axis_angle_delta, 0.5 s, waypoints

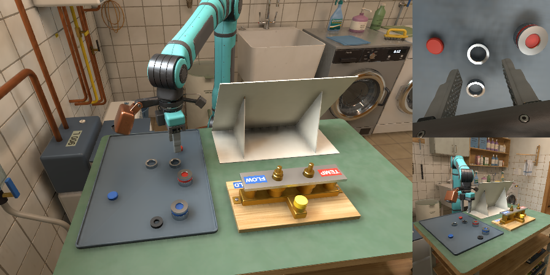R 565 -243 927, 1 0 -100, 97 22 1, 52. Base. Camera 1201 -222 1392, -81 10 -58, 12 99 0

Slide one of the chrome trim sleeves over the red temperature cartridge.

position: -0.5 -0.6 -5.2; rotation: -0.79 0.60 0.13 0.4
base: 0.0 0.0 0.0
